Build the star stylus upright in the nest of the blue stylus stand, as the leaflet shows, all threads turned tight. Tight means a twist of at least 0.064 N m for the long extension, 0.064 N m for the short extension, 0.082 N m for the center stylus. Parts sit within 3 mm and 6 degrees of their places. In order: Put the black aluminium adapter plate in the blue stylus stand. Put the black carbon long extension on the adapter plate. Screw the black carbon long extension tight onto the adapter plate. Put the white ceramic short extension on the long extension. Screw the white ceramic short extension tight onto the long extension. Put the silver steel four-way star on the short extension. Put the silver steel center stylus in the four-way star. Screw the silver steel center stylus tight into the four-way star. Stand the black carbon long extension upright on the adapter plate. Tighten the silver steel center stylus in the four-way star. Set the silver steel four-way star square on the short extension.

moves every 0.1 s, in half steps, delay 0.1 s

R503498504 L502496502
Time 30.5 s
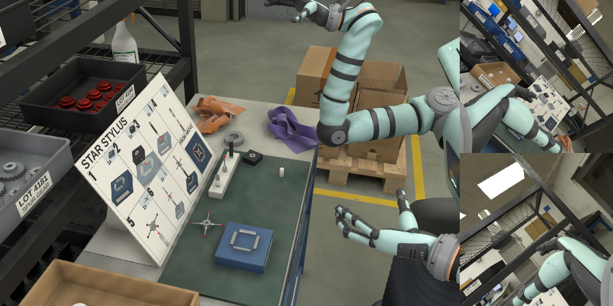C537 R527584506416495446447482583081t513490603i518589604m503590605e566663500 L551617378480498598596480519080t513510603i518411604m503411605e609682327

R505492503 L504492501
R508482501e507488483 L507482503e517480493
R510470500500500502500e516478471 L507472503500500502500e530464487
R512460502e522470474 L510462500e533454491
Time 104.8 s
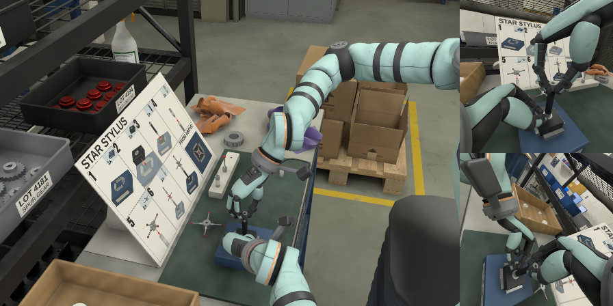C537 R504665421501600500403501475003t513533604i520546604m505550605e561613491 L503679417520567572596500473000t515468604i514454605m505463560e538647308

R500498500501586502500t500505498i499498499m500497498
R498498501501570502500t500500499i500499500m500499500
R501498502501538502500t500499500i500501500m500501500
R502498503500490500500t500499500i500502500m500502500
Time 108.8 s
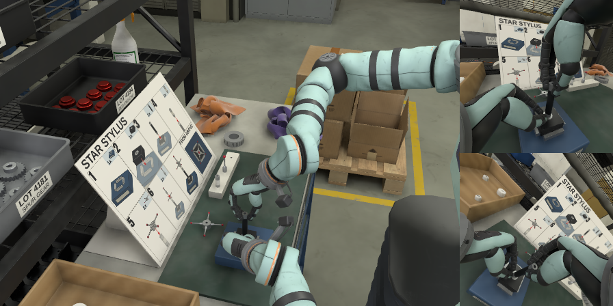C537 R504665421500600500407500538007t512529604i520547605m505549605e555612481 L503679417520567572596500473000t515468604i514455605m505463560e538647308

Rt500497500i500504500m500504500
Rt500499500
Rt500499500i500504500m500503500
R501496502501498502500t500499500
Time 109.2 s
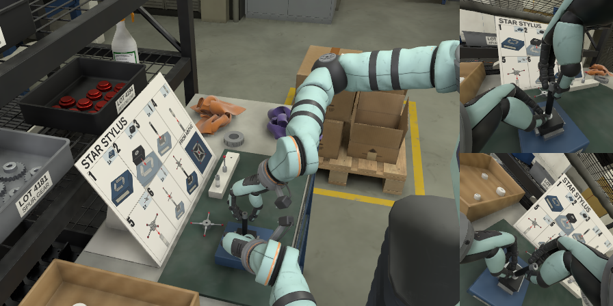C537 R504665421501600500407500538013t512527604i520551605m505553605e554612481 L502679417520567572596500473000t515468604i514455605m505463560e538647308

R501496502499492503500m500501500
R503496501498472501500t500498500e510494522
R503498501499448498500
R501498502500430500500
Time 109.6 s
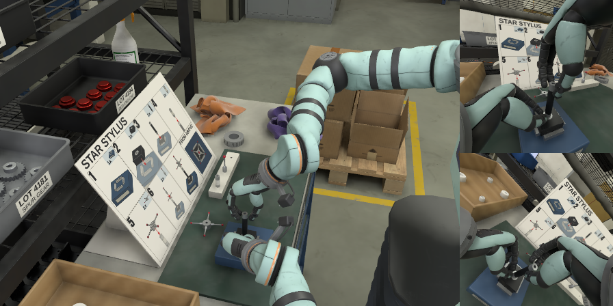C537 R504665421500600500403500523016t512525604i520554605m505554605e557612485 L502679417520567572596500472000t515468604i514455605m505463560e538648308

R501496502500418500500
R502496503500410500500
R501496502497410499500i500498500m500498500
R500496500497426499500t501504501i500495500m500495500
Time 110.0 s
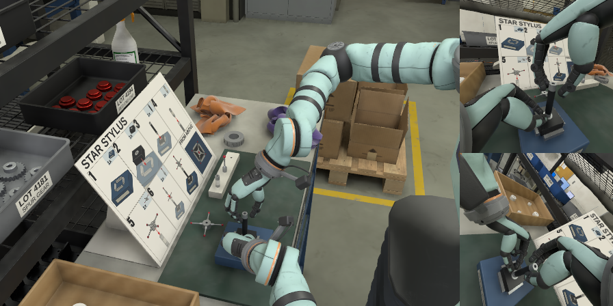C537 R504665422500600501408501461017t512525604i520554605m505554605e563609494 L503679417520567572596500473000t515468604i514455605m505463560e538647308

R498494501498446501500m500495500
R500496500498468501500i500495500m500494500
Rt500506500i500495500m500494500
Rt500506500i500495500m500494500
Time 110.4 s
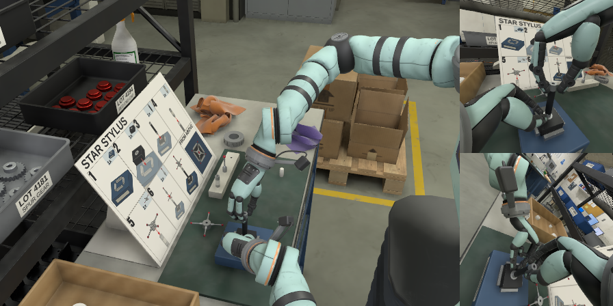C537 R504665421500600500427500432007t513529605i520548606m505548606e563606496 L502679417520567572596500473000t515468604i514455605m505463560e538647308

Rt500503499m500500499
Rt500507498i499497499m500497498
R503498501t501513495i498495497m500494496
Rt501514495m500493497
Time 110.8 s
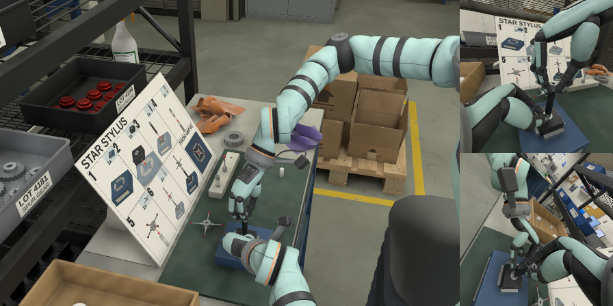C537 R504665422500600500426500432004t513530605i521547606m505548606e563606496 L502679417520567572596500473000t515468604i514455605m505463560e538647308

Rt501512496
R503496501500512500500t501511496
R503498501500542500500
R502498499500566500500i498494498m499492496
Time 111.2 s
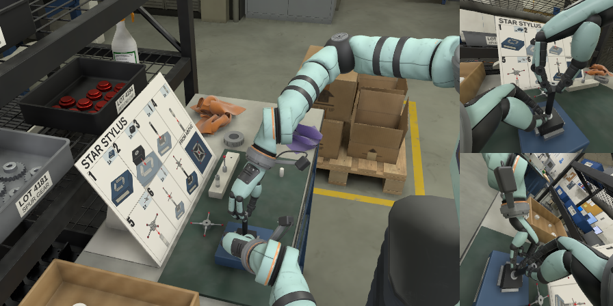C537 R504665422500600500418500443004t513531604i520547605m506548606e563607496 L502679417520567572596500473000t515468604i514455605m505463560e538647308

R502498499500574500500t501513495i498493497m499491495
R502498499500570500500t501514494i498492497m499490495
R502496499500562500500t502515494
R502496499501552502500
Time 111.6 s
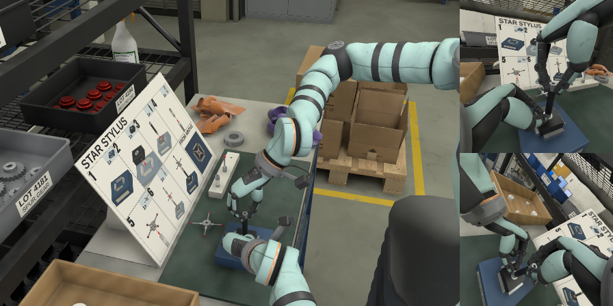C537 R504665421500600500400500497003t511531604i520546605m506548606e560611490 L502679417520567572596500472000t515468604i514455605m505463560e538647308

R502496499501540502500
R502496499500532500500t504514495i499495498
R503496501502528499500t504510497i499497499m498491496e484494479
R503496501502524499500t505510497
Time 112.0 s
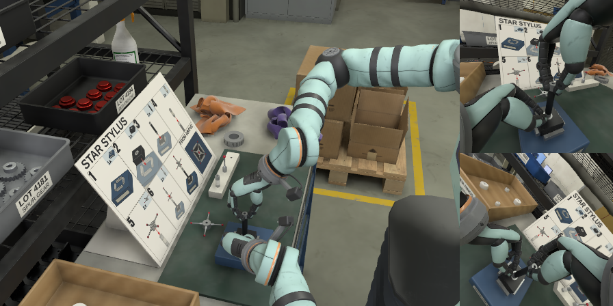C537 R504665421500600500402500519003t510531604i520545605m506548606e557611485 L502679417520567572596500472000t515468604i514455605m505463560e538648308

R502496499500520500500
R501496502500518500500t506511497i499496499
R501496502500516500500t506513495i499495498
R502496499500514500500t506514495i499494498m500492496
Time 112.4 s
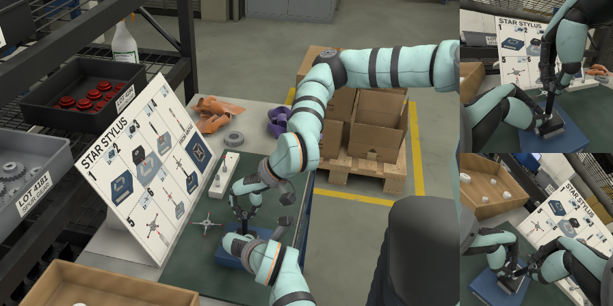C537 R504665421500600500405500532002t511532604i520546605m504546605e555611483 L502679417520567572596500473000t515468604i514455605m505463560e538648308

R502498499500510500500t506515494i498493497m500492495
R501498502500508500500
hold
hold
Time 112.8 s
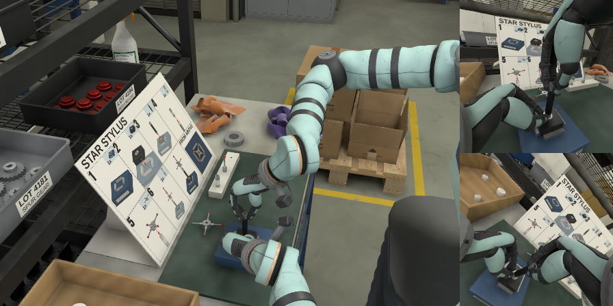C537 R504665421500600500407500538001t510532604i520545605m504546605e554611481 L502679417520567572596500473000t515468604i514455605m505463560e538648308

R501496502500496500500t506513496i498495498m501493497
R501496502500488500500t503505499i499498500m500497499
R503496501500468500500t500499500i500501500m500501500
R501496502500446500500
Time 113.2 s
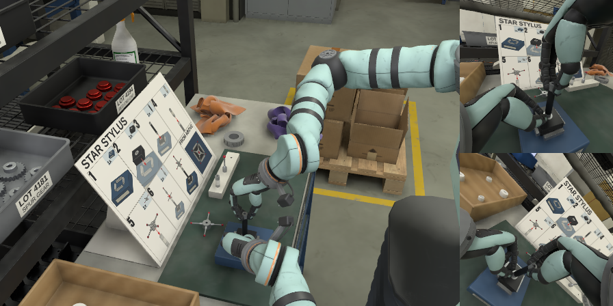C537 R504665421500600500403500526003t511531604i520547606m504547605e556611484 L502679417520567572596500473000t515468604i514455605m505463560e538648308

R501498502500428500500t500498500i500501500m500502500
R503498501500416500500t500498500i500502500m500502500
R501498502497410499500t500496500i500505500m500505500e527476542
R501498502497412499500t502503500i499499500m501501500
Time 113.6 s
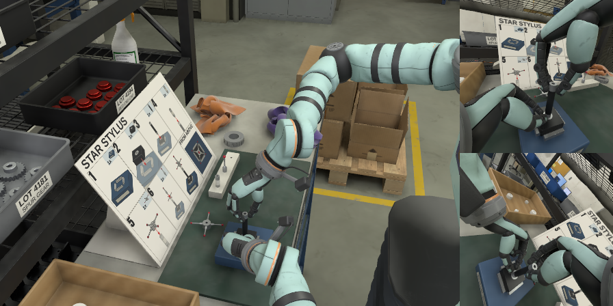C537 R504665421501600501406501466009t510528604i520549605m504549605e561609493 L502679417520567572596500473000t515468604i514455605m505463560e538648308

R501496502498430501500t502506500i500499500
R498496501498450501500t502506500i500499500m501500500
R500496500498472501500t501502500i500499500m501500500
Rt501506498i499496499m500497499
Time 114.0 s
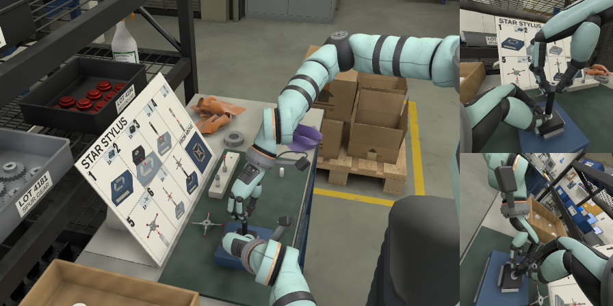C537 R504665422499600500427500432007t512530605i520549606m505550605e563605496 L502679417520567572596500473000t515468604i514455605m505463560e538648308

Rt502513495i499493498m500494498
Rt502517493i498491497m499493497
hold
Ri498492497m500493497
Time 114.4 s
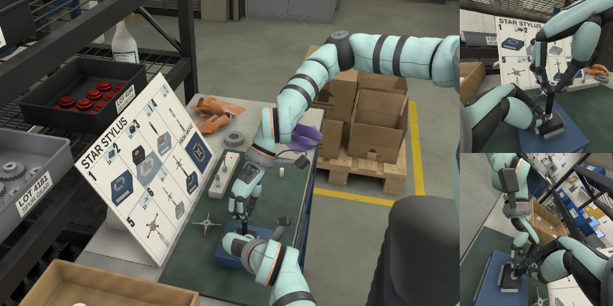C537 R504665421499600500427500432003t512532604i520547605m505548605e563605496 L502679417520567572596500473000t515468604i514455605m505463560e538648308

R500498500500506500500
R500498500499532498500
R502498499501562497500
R502498499502574499500
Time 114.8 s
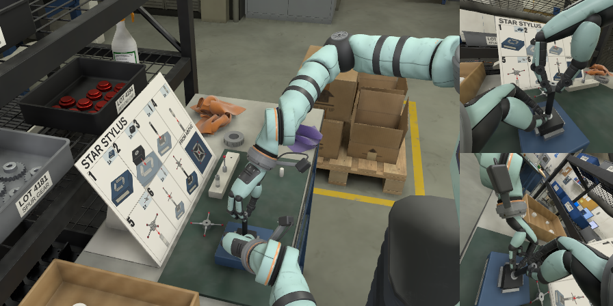C537 R504665422501600500412501452003t511532604i520546605m506549605e562606495 L502679417520567572596500473000t515468604i514455605m505463560e538648308

R501498497501572502500
R500498500501564502500
R500498500501554502500t507515494i499495498m499491496
R500498500501544502500
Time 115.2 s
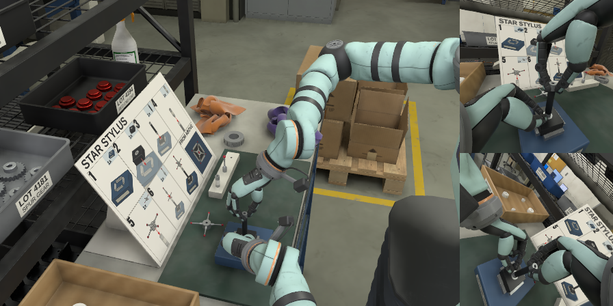C537 R504665421500600500400500498002t509533604i520544604m506550605e559609489 L502679417520567572596500473000t515468604i514454605m505463560e538648308

R501498502500536500500
R501498502500528500500
R501498502500524500500t508514495m499489495
R501498502500522500500
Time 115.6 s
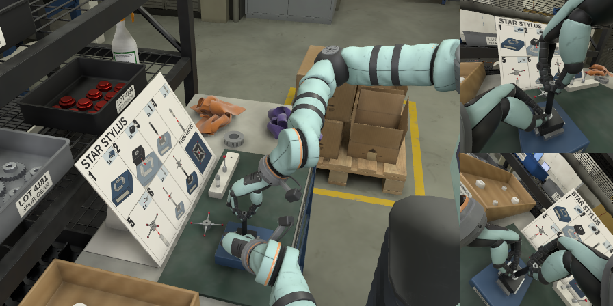C537 R504665421500600500403500523001t510533603i520543604m506550606e556610485 L502679417520567572596500473000t515468604i514454605m505463560e538648308

R501498502500518500500
R501498502500516500500
R501498502500514500500
R501498502502512499500t509515494i499499499m499488494
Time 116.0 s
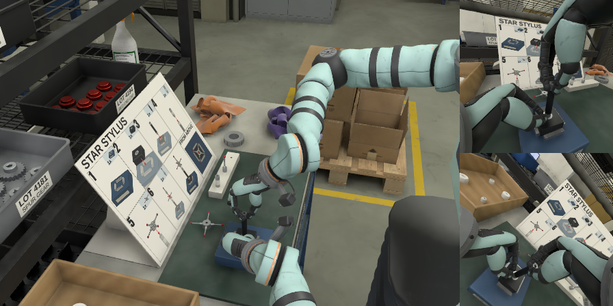C537 R504665421499600500406499533001t510533604i520542604m506550606e554610482 L502679417520567572596500473000t515468604i514454605m505463560e538648308

R502498503500510500500
hold
R501498502499502498500
hold
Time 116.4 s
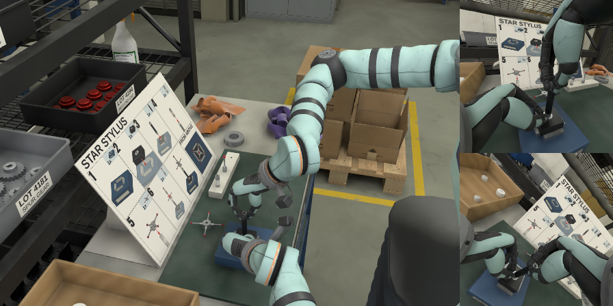C537 R504665421500600500407500538001t510533604i520543603m507551606e554610481 L502679417520567572596500473000t515468604i514454605m505463560e538648308

hold
R502498503500496500500t507511496i499499500m498490495
R502498503500488500500t503504499m499497499
R502498503500468500500t500499500i500501500m500501500
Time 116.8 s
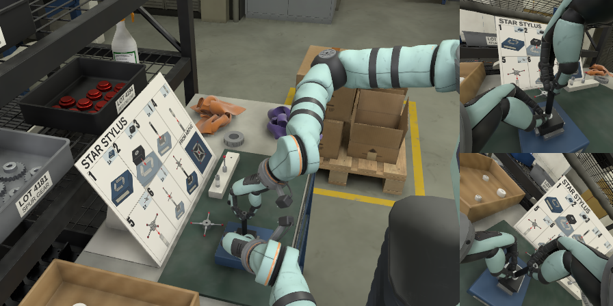C537 R504665421500600500406500534001t510533604i520543604m506551605e554610482 L502679417520567572596500473000t515468604i514454605m505463560e538648308

R502498503500444500500t500499500m501502500
R501498506499426498500t500499500i501503500m501502500
R501498506499416498500t501498500i500503500m501503500
R500498504498410501500t501495500i501506500m500504500e529480543
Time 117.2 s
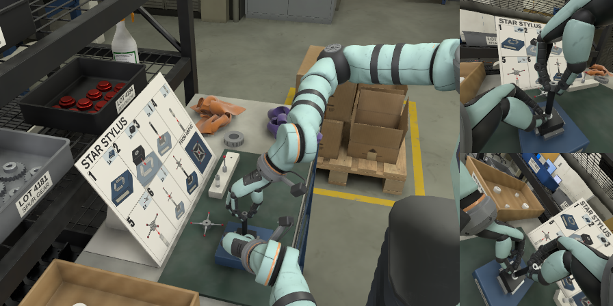C537 R504665421501600501401501483007t510530604i521546604m507553606e560610491 L502679417520567572596500473000t515468604i514454605m505463560e538648308

R500498504498412501500t503500501i500501502m499496500
R499496503498428501500t502500501m499494500
R500496500497448502500t502500500i499503501
R500496500498472501500m499494500
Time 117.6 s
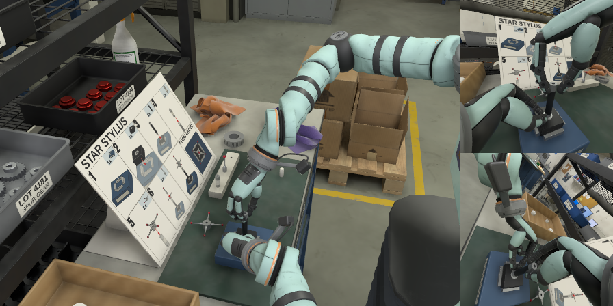C537 R504665422500600501424500435008t512529605i521548606m506549606e563605496 L502679417520567572596500473000t515468604i514455605m505463560e538647308

hold
Rt501508498i499494499m499497498
Rt501514496i499490498m500495496
Rt502518494i498488497m500494496
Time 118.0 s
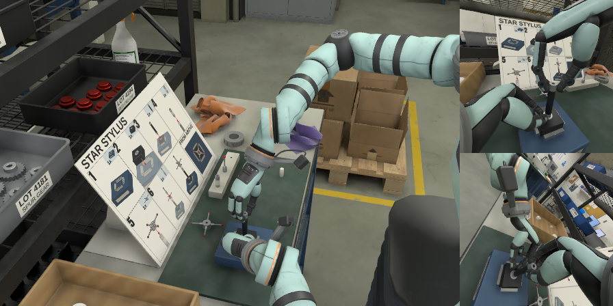C537 R504665422500600501426500432004t513531604i520548605m505546605e563604496 L502679417520567572596500473000t515468604i514455605m505463560e538647308

Rt501511497i499493498m500496498
R502496499498504501500
R503498498500532500500
R503498498501562497500
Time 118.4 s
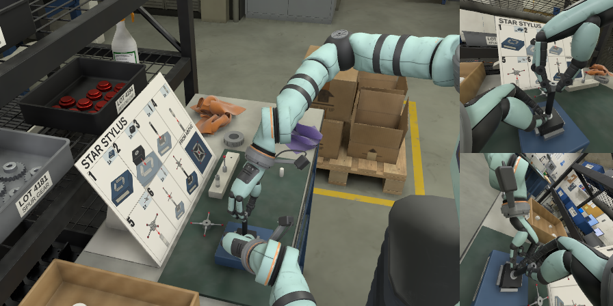C537 R504665422500600500420500440003t512531604i520548606m505547605e563605496 L502679417520567572596500473000t515468604i514455605m505463560e538647308

R503498498500574500500t502511496i498493498 L502502499
R502498499501572502500t503512495i498492497m500494497
R502498499501564502500t503514495i498492497
R501498497501554502500t504514494i498491496
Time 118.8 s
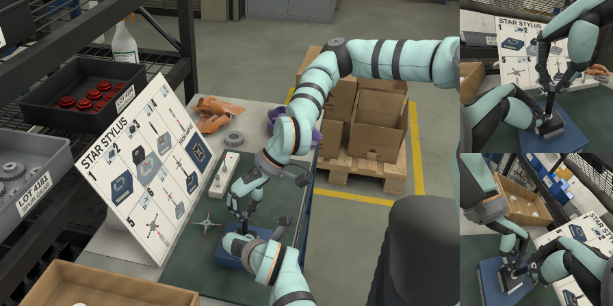C537 R504665422500600500401500489002t510532604i521547606m506547605e560608491 L502679417520567572596500473000t515468604i514455605m505463560e538647308

R501498497500544500500t505514495m499494497
R502498499500536500500t507514495
R502496499500530500500
R502496499502524499500
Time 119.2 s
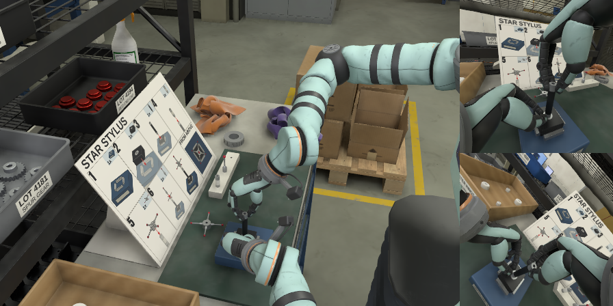C537 R504665421500600499402500517000t508533603i521546605m505547605e557610486 L502679417520567572596500473000t515468604i514455605m505463560e538647308

R502496499503520501500t508511497i498494498
R502496499501518502500t509509497m500496498
R502498499500516500500t510511496m500495497
R500498500500514500500t510513495i497492497
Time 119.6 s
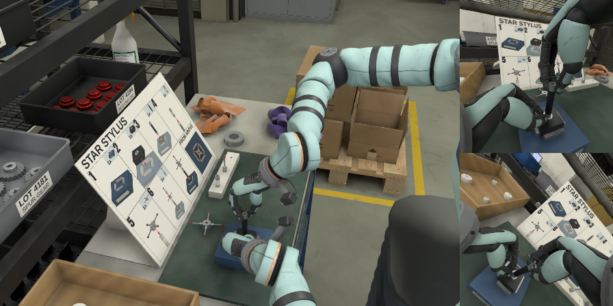C537 R504665421500600500405500531001t508533603i521546605m505547604e555610483 L502679417520567572596500473000t515468604i514455605m505463560e538647308

R500498500500512500500m500494497
R502498499500510500500
R502498499500506500500t505514495
hold
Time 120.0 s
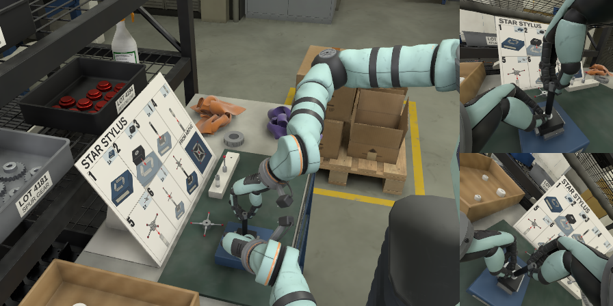C537 R504665421500600500407500538001t508533603i521546605m505547605e554610481 L502679417520567572596500473000t515468604i514454605m505463560e538647308

hold
Rt505511496i498494498m499495498
Rt505502499i499501499m500502499
Rt505491501i500509500m500509500
Rt504487501i500511500m501511501
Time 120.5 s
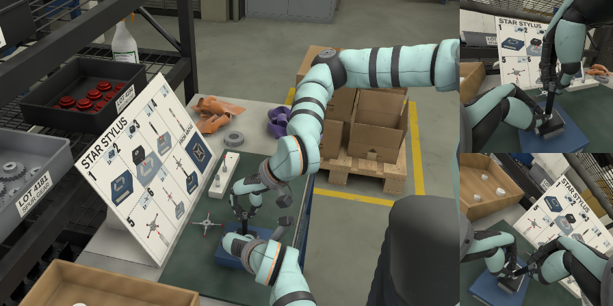C537 R504665421500600500407500538005t510531604i521548605m505550604e554610481 L502679417520567572596500473000t515468604i514454605m505463560e538647308

R501496502t504486501i500512500m500510501
Rt501492500i499507500m500505500
Rt500497500i499503500m500502500
hold
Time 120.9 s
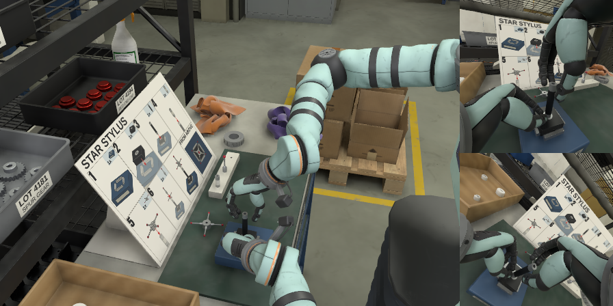C537 R504665421500600500407500538027t513520604i520559605m505559605e554610481 L502679417520567572596500473000t515468604i514455605m505463560e538647308

hold
Rt500501500
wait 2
R500492500
R500480500
R498474513500492500500t500499500
R493476532500478500500
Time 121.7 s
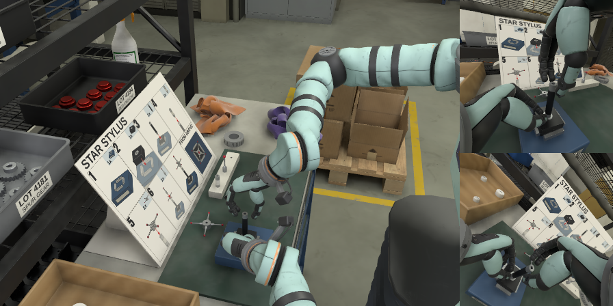C537 R503662422500600500406500535027t513520604i520559605m505559605e554608483 L502679417520567572596500472000t515468604i514455605m505463560e538647308

R485488555500464500500
R480502574500450500500
R475512586499442498500
R474516587499440498500
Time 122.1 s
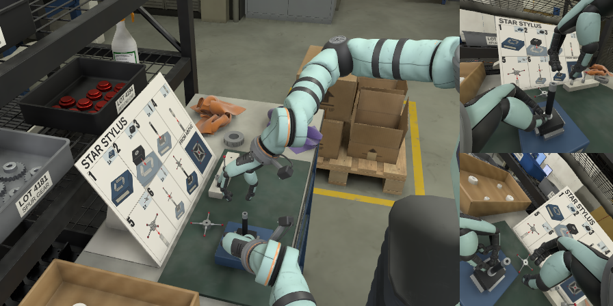C537 R499662437501600500400501501027t513519604i520559605m505559605e565607497 L502679417520567572596500473000t515468604i514455605m505463560e538647308

R474516587498440501500
R474518587498440501500
R473516589498440501500
R473514589500442500500
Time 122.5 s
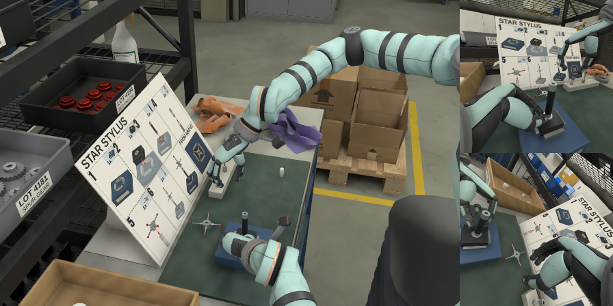C537 R493666456501600500410501456028t513519604i520559605m505559605e573605505 L502679417520567572596500473000t515468604i514455605m505463560e538647308

R473516585501444502500
R476520574499448503500
R483524551499462503500
R493526525501480502500
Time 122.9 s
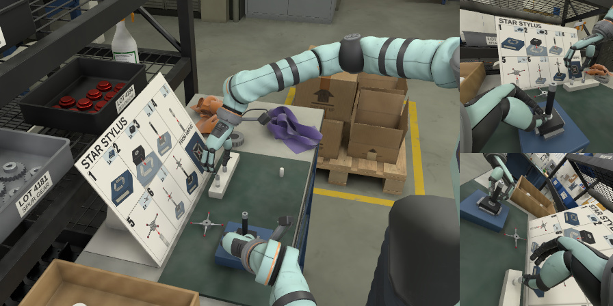C537 R487672472500600500433500426028t513519604i520559605m505559605e572612502 L502679417520567572596500473000t515468604i514455605m505463560e538647308

R500518507500492500500
R503506501 Lt498500500
hold
hold
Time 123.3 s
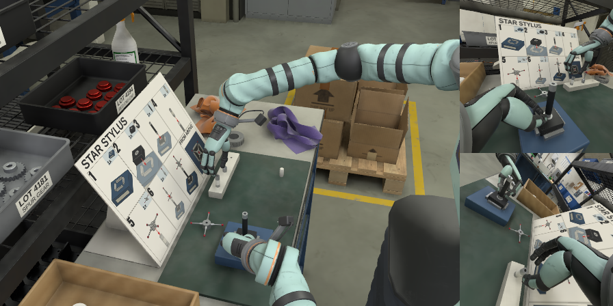C537 R487674473500600499434500425028t513519604i520559605m505559605e571614501 L502679417520567572596500473000t515468604i514455605m505463560e538647308

hold
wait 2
R499496498
hold
hold
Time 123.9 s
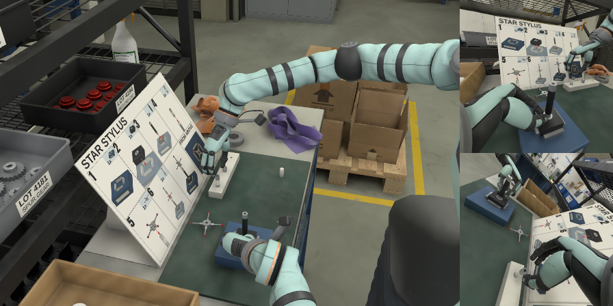C537 R487673473500600500434500425028t513519604i520559605m505559605e571614501 L502679417520567572596500473000t515468604i514455605m505463560e538647308

hold
R502504499
R502514499
R502522499
R503524501
